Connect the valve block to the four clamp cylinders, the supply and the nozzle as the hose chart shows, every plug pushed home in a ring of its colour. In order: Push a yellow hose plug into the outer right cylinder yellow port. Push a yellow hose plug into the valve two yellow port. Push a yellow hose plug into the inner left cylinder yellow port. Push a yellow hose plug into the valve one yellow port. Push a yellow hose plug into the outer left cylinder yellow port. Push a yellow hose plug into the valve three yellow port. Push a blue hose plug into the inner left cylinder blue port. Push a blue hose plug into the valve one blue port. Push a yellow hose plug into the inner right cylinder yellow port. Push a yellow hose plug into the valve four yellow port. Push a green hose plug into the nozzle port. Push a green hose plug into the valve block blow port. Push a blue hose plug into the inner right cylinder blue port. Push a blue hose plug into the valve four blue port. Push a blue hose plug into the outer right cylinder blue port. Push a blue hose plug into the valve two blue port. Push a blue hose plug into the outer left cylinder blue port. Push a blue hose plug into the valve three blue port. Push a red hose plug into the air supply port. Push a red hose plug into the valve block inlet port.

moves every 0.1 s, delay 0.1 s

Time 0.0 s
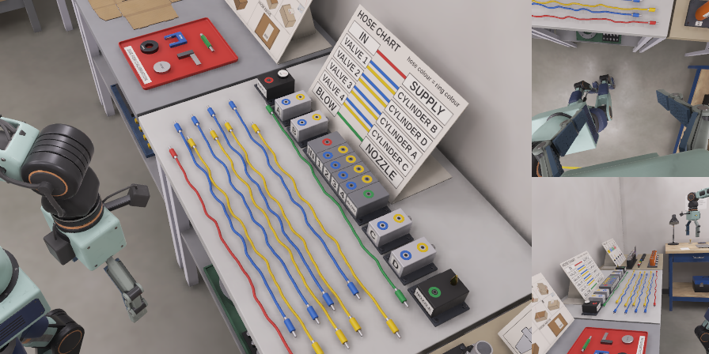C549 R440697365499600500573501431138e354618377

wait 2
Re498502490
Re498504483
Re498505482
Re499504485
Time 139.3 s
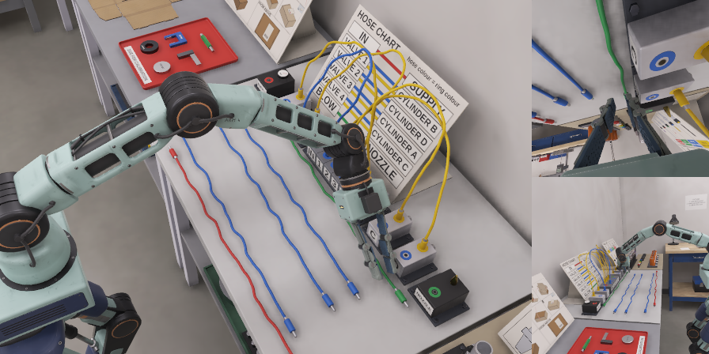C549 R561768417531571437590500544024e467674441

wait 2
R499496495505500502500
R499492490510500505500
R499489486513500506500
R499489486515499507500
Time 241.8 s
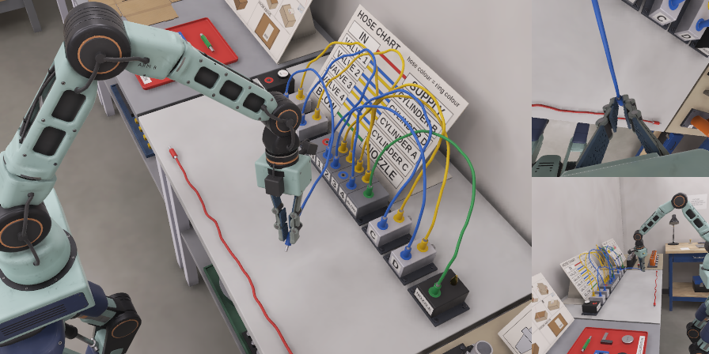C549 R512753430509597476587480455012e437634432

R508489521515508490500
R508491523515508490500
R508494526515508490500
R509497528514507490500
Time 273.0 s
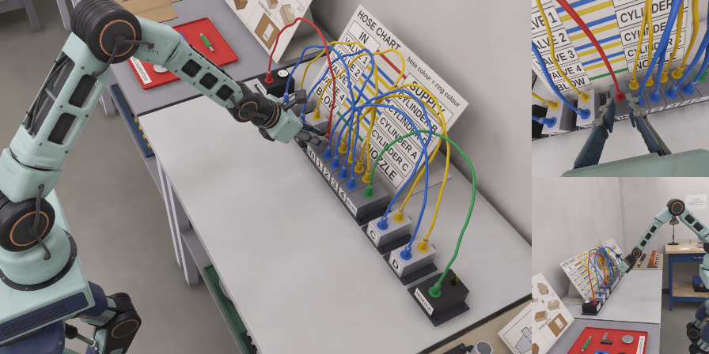C549 R529758503563571532546500411024e434642452

R459483479
R457480479
R459478480
R462476481
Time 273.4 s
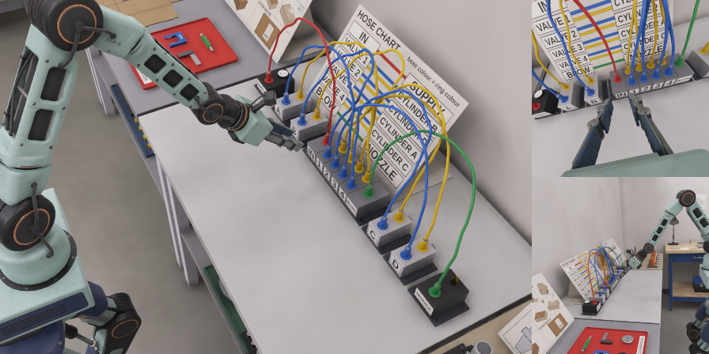C549 R511750494563570533546500411040e421631445

R464476481
R470480484
R479487490
R489494495
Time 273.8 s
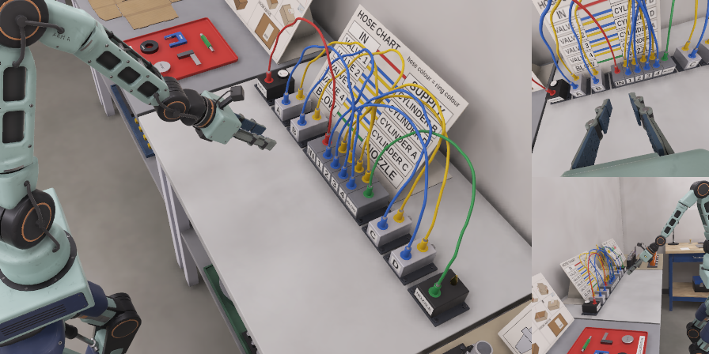C549 R496740486563570533546500411040e405622434

R496498498
hold
hold
hold
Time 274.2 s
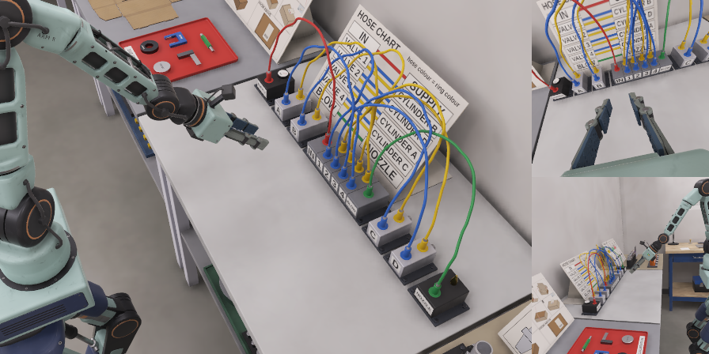C549 R493739484563571532546500411040e402620432

hold
hold
hold
hold
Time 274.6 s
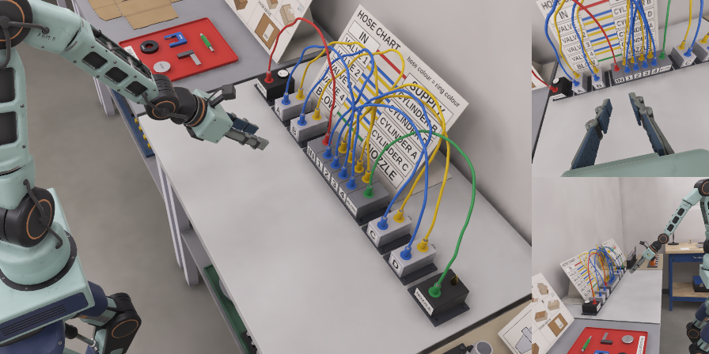C549 R493739484563571532546500411040e402620432

hold
hold
hold
hold
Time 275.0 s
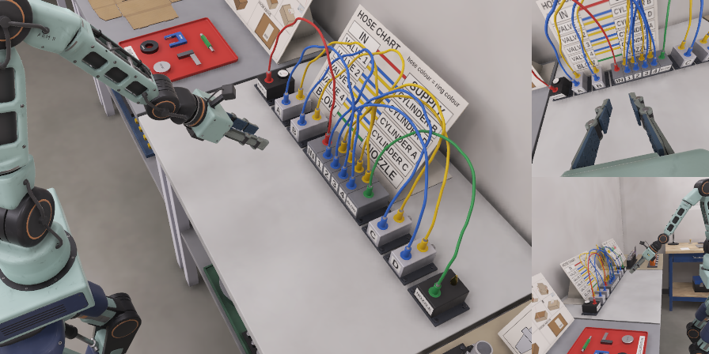C549 R493739484563571532546500411040e402620432

done
